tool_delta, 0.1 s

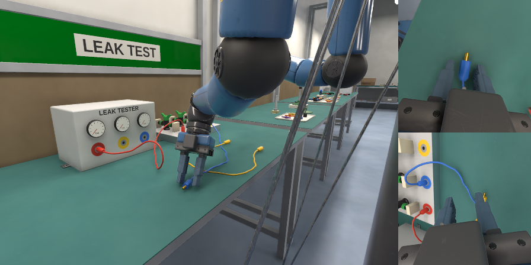R 148 126 921, -24 90 37, 86 37 -34, 34. L -30 260 514, -19 88 -43, -92 0 40, 34. Base. Camera 1078, 0 25 97, 100 1 0

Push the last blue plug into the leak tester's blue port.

R500500500 L500500500500500500466
